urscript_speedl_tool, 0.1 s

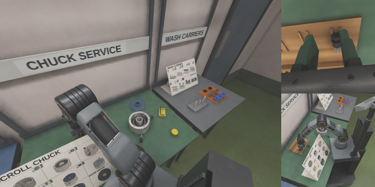R -393 695 388, 1 100 0, -83 1 -56, 38. Base. Head -59 41. Camera 765, 0 65 76, 100 0 0

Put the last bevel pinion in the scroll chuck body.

speedl(in_tool([-0.008, 0.034, 0.006, 0.00, 0.00, 0.07]), a=5)
rq_move(152)
set_base([0.000, 0.000, 0.00])
set_head([0.00, 0.00])
